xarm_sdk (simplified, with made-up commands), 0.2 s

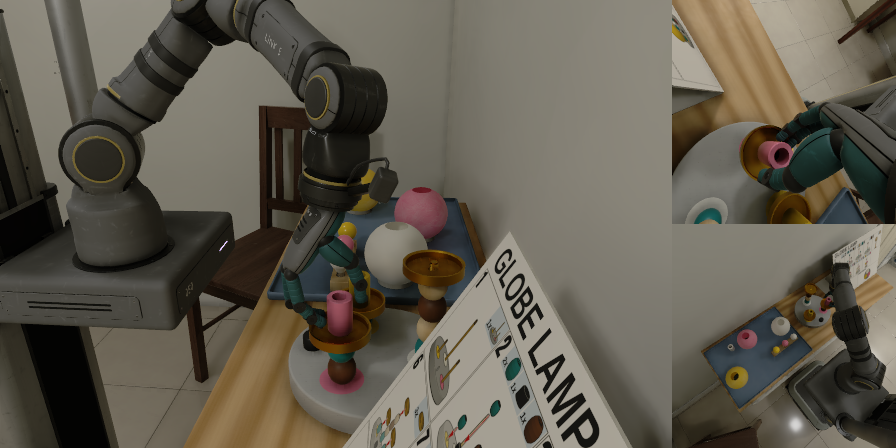R 421 -199 127, 42 12 -90, -87 -24 -43, 37, tips 13 15 104, 18 65 106, 3 64 106. Base. Camera 479 -659 410, -12 92 -38, 99 12 -3
arm.set_servo_cartesian([420.8, -198.7, 127.3, -154.2, 0.0, -74.5])
arm.set_gripper_position(393)
arm.move_thumb(13.4, 14.6, 104.5)
arm.move_index(17.8, 64.9, 105.5)
arm.move_middle(2.7, 64.1, 105.8)
base.move(0.0, 0.0, 0.0)

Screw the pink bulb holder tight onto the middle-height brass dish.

arm.set_servo_cartesian([422.1, -199.9, 126.9, -154.2, 0.0, -43.1])
arm.set_gripper_position(429)
arm.move_thumb(12.4, 13.0, 104.5)
arm.move_index(18.1, 66.4, 105.5)
arm.move_middle(3.2, 66.3, 105.7)
base.move(0.0, -0.1, 0.0)
